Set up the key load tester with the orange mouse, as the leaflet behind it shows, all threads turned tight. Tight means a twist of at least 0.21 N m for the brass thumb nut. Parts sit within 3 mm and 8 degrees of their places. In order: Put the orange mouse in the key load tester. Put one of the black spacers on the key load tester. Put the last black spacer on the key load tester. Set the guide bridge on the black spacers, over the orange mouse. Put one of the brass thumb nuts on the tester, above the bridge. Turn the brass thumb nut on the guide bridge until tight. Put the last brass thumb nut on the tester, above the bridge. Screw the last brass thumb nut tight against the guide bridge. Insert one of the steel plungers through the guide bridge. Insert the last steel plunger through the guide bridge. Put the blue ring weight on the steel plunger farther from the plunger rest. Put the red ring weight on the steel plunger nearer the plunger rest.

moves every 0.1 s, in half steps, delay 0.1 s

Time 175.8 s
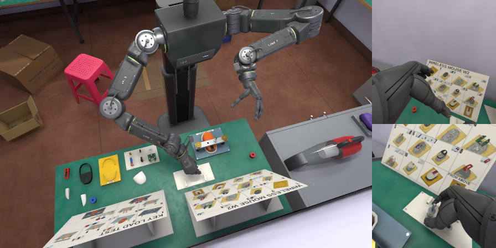C560 R515746331538591516540500408018t513518605i513561605m505537562r492534555l482533550e424683376 L556664358458566438419505559081t513510603i518411604m503411605r489410602l476412586e620626437

Rt500504500i500495500
Rt500504500i500495500
Rt500504500i500495500
Rt500504500i500495500
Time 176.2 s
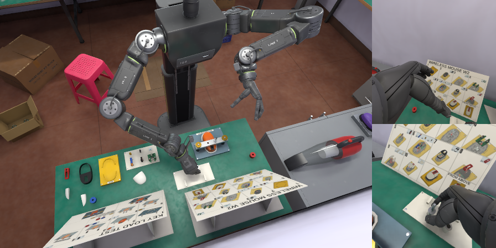C560 R515746331538591516540500408010t513523605i512556605m506537562r492534555l482533550e424683376 L556664358458566438419505559081t513510603i518411604m503411605r489410602l476412586e620626437

Rt500504500i501495500
Rt500502500i500497500
Rt500504499i500496499l500500499
Rt501509497i501492497m500500498r500500498l501500498
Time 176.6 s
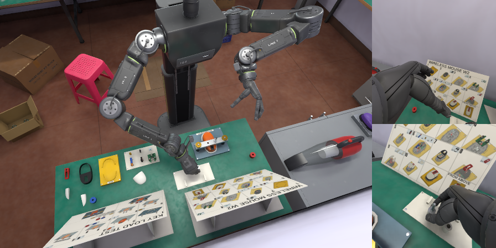C560 R515746331538591516540500408007t513525605i513553606m506537562r492534555l482533550e424683376 L556664358458566438419505559081t513510603i518411604m503411605r489410602l476412586e619626437

Rm500500497
R501488502t501510497i502490497r500500497l501500498
R501470502m500500497l501500498
R507452496r500500498
